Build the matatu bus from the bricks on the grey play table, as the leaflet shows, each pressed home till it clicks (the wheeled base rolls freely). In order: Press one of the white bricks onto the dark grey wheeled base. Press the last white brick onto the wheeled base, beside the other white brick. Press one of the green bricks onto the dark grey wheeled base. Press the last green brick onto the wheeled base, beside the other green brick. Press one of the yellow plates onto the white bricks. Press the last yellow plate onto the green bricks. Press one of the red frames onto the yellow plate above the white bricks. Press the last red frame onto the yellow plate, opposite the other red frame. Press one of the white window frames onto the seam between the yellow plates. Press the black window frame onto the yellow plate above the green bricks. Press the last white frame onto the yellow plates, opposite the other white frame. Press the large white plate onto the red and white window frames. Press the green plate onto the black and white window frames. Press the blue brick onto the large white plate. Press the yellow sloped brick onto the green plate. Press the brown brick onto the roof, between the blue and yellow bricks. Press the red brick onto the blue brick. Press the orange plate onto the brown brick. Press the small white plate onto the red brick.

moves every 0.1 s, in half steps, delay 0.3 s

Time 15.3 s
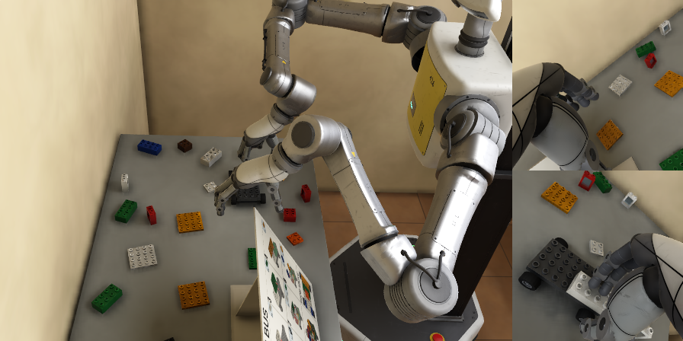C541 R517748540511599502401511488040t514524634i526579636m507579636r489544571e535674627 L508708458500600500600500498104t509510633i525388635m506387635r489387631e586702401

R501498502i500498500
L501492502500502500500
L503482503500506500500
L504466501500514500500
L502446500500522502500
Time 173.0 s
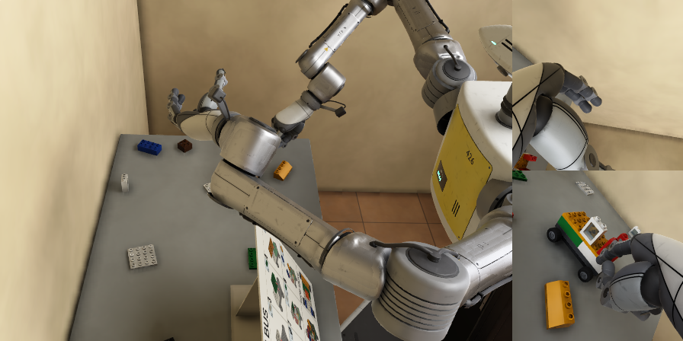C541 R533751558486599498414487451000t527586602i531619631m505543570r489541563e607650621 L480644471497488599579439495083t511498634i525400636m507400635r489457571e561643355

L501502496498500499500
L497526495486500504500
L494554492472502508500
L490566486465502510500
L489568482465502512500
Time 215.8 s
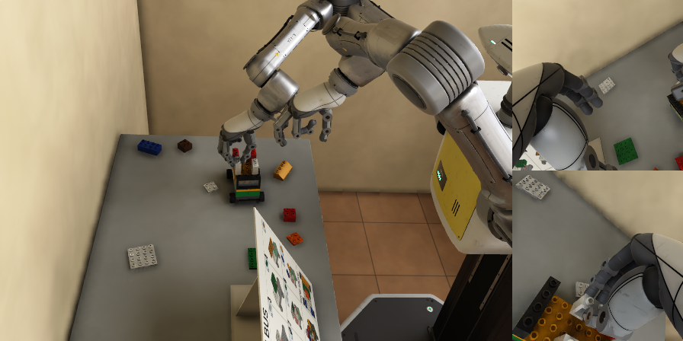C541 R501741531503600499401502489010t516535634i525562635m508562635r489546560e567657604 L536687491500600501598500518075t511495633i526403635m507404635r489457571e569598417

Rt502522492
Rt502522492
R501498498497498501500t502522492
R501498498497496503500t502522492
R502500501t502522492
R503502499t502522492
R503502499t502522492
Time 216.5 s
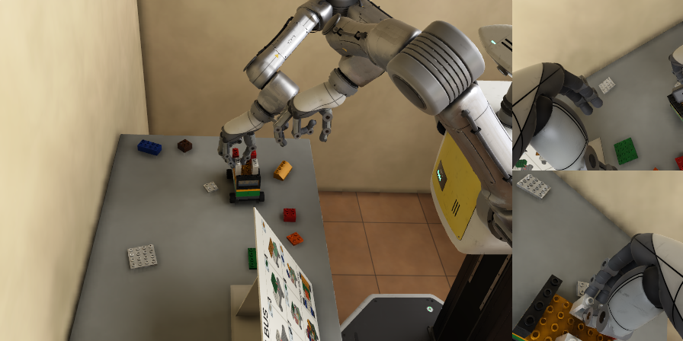C541 R501741531502600499401502488010t516535634i525562635m508562635r489546560e567657604 L536687491500600501598500518075t511495633i526403635m507404635r489457571e569598417

Rt502522492
Rt502522492
R501498498t502522492
Rt502522492
R503500499t502522492
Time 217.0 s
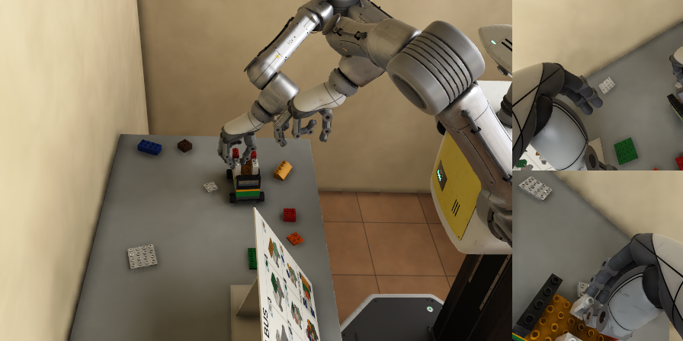C541 R500742532501600498401501487010t516535634i525562635m508562635r489546560e567658605 L536687491500600501598500518075t511495633i526403635m507404635r489457571e569598417

R503504499t502522492
R503506499t502522492
R503510499t502522492
R503512499t502522492
Rt502522492
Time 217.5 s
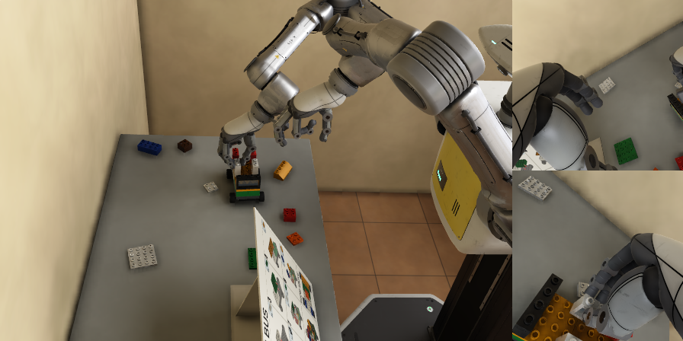C541 R500742532501600498401501487010t516535634i525562635m508562635r489546560e567658605 L536687491500600501598500518075t511495633i526403635m507404635r489457571e569598417

Rt502522492m498489495
R503502499t502522492
R503498499t502522492
Rt502522492
Rt502522492
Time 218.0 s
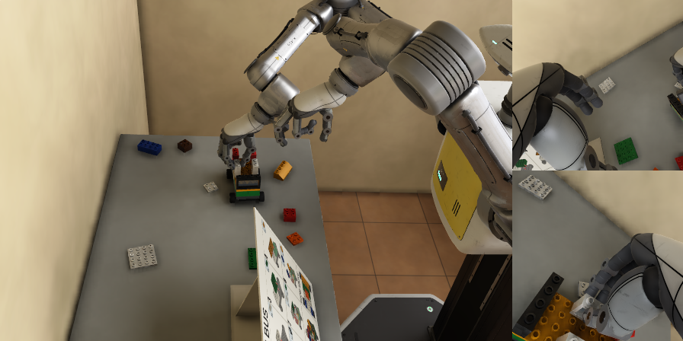C541 R500743532501600498401501487010t516535634i525562635m508561635r489546560e567659605 L536687491500600501598500518075t511495633i526403635m507404635r489457571e569598417

Rt501522492
Rt501522492
Rt501517495i499492497m499492497
Rt500506499i500497499m500497499
Rt500499500i500501500m501500500
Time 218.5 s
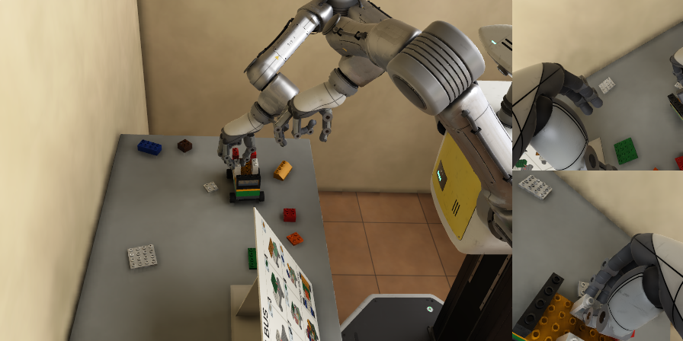C541 R500743532501600498401501487010t516535634i525562635m507562635r489546560e567659605 L536687491500600501598500518075t511495633i526403635m507404635r489457571e569598417

Rm500501500
Ri499501500
Rt500500499m500501500
Rt500497500i500503500m500503500
Rt499496500i500505500m500505500
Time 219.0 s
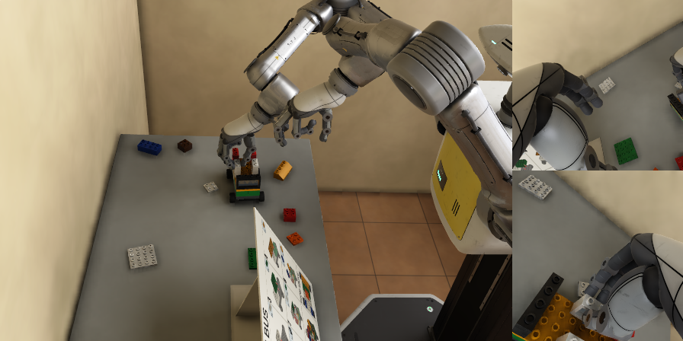C541 R500743532501600498401501487014t516533634i526563636m507563635r489546560e567659605 L536687491500600501598500518075t511495633i526403635m507404635r489457571e569598417

Ri500504500
Rt500499500i500504500m500504500r500498505
R503494497t500501500
R503480499r500500507e503484499
R501466498r500499506
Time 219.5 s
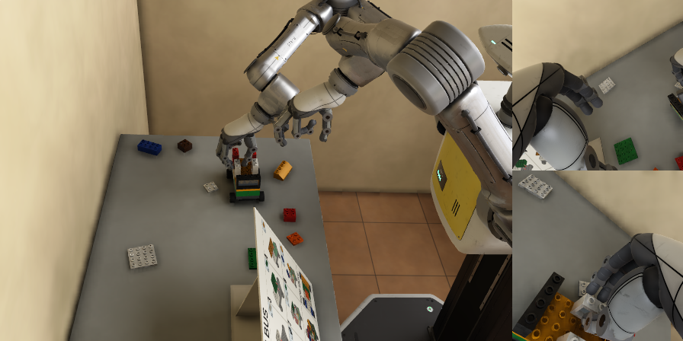C541 R500743532501600498401501487022t515530634i525568636m506568635r489546560e567659605 L536687491500600501598500518075t511495633i526403635m507404635r489457571e569598417

R501460498r500499506
R503462499
R503476499
hold
hold
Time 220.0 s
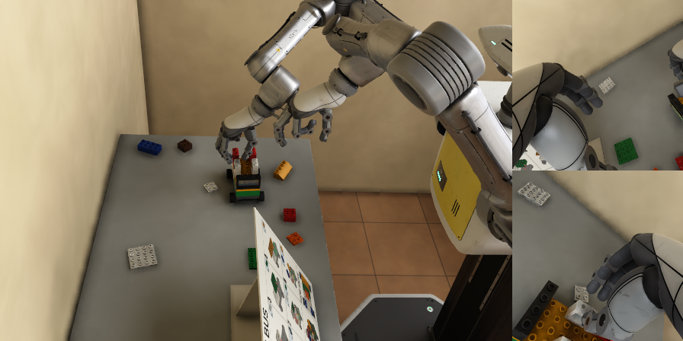C541 R500738531501600498401501487023t515531634i525570636m506570635r489544569e568655605 L536687491500600501598500518075t511495633i526403635m507404635r489457571e569598417

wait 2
Rt499496502i500507502m500497497
Rt497484503i498520503m499484485
Rt495470501i497532501m499478466
Rt495466498i494533497m500482453
Rt496474497i494523496m501492465
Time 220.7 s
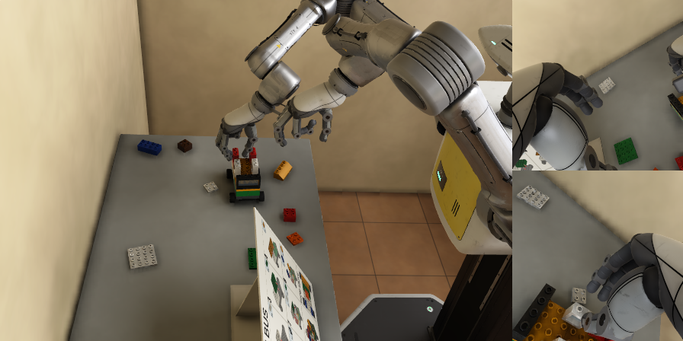C541 R500735532501600498401501487026t515528635i525574637m506568633r489544571e569654605 L536687491500600501598500518075t511495633i526403635m507404635r489457571e569598417

Rt498486497i494511497m501499484
Rm501500494
Rm500501495
R501498496t501504501i500498501m500501496 L503498497
R495498484t501507501i500495501 L503492482
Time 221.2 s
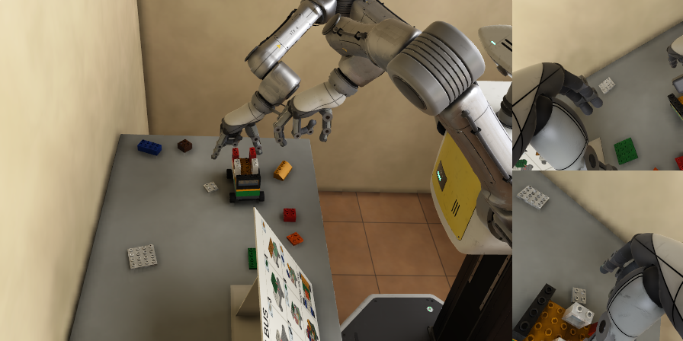C541 R500735532501600498401501487072t509491633i517612634m506546585r489544571e569654605 L536687491500600501598500518075t511495633i526403635m507404635r489457571e569598417

R485498466500498500500t502510501i500492501 L502484465
R472498441500496500500t502510500i500491500 L504474439
R460498419502496501500t502510500i500490500 L505466416
R454500406502496501500t502509498i500490499 L506462406498500499500e528490410
R453502402499494502500t501504500i500495500 L505464409e533492416
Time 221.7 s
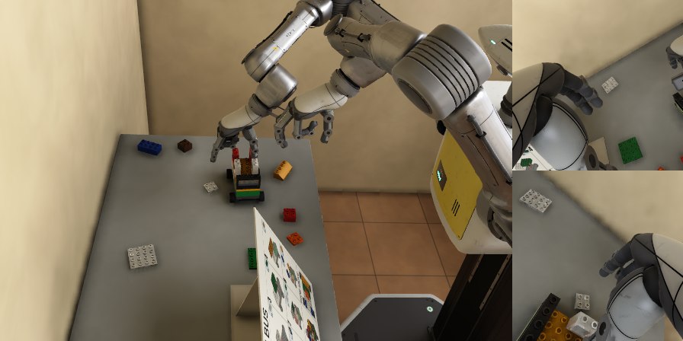C541 R498735527502600498401501486061t510499634i516605636m507547580r489544571e566654603 L536685486500600501598500518075t511495633i526403635m507404635r489457571e570597413

R454508404499494502500t501503499i500496499 L506470433e525500434
R454514406501496503500t500505500i500494500m500500499 L505480458
R453522408501496503500t500501499i500498499m501500500 L502490480
R453530408499494502500t500503500i500497500m500500499
R453534408499494502500t500507500i500493500m500500497r500500498
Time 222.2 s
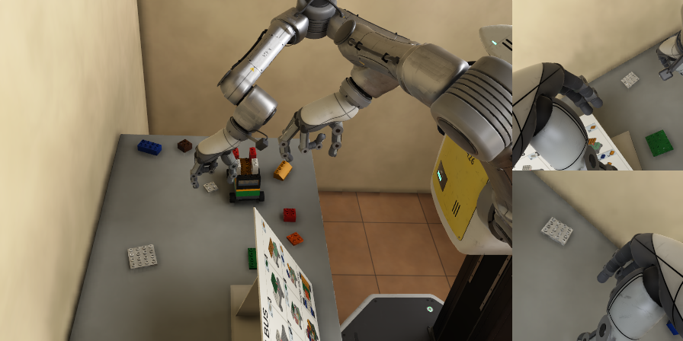C541 R485737502502600499402502481045t512509633i516593635m507547580r489544571e548658584 L537676465500600501598500518075t511495633i526403635m507404635r489457571e578595390

R453534410499496502500t499500500i499500500m499500500r500499500
R446534418499496504500t499503500i500497500m500500499r500500499
R437534434499494504500t500506499i501494499m500500497r500500497
R423534457501494504500t500509499i501491499
R413534475501496503500t500507499m500500497r500500497
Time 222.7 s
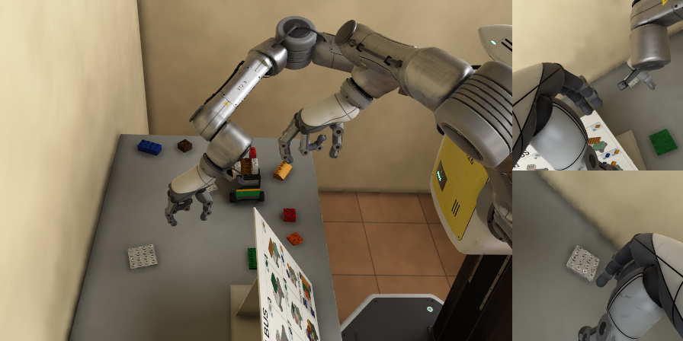C541 R471745477502600499403502477037t513514633i516588635m506547579r489543570e535667560 L537676463500600500598500518075t511495633i526403635m507404635r489457571e579595388

R416538488499496502500t498490499i499510499m500500504r500500504
R428538494499496504500m500500505
R456534501
R480524502 L504498499499500502500
R492512504t500499500i500501500
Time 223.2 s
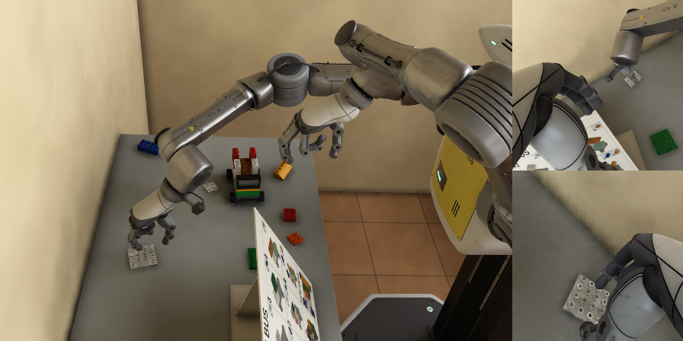C541 R452754467502600500404502472029t514520632i517582634m507547576r489543568e530680538 L537676463500600500598500518075t511495633i526403635m507404635r489457571e579595388

hold
hold
hold
hold
hold
R503496503 L501498503
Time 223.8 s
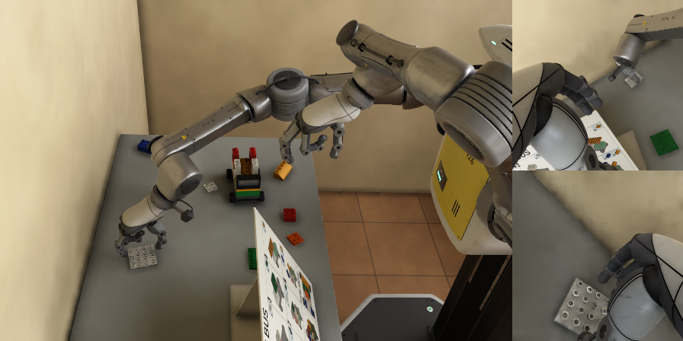C541 R445760467501600500404501471044t512509632i516592633m507547580r489544572e531687532 L537676463500600500598500518075t511495633i526403635m507404635r489457571e579595388

L501500504
hold
R502498501
hold
R504500499 L504498499
R503510499
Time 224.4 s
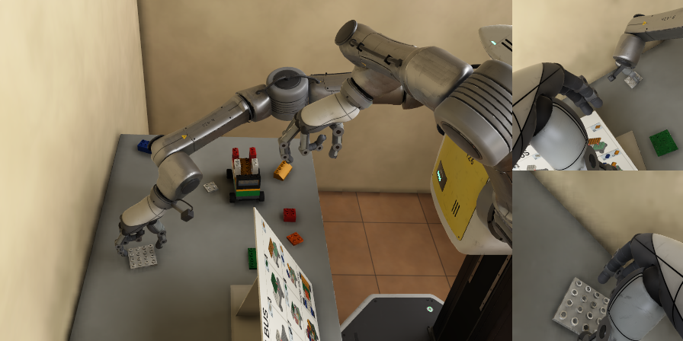C541 R445760468501600500404501471044t512509632i516592633m507547580r489544572e531686533 L537676464500600500598500518075t511495633i526403635m507404635r489457571e579595388

R503520499499498502500
R502522501
R504518501
R504510501 L502498501
R504504499
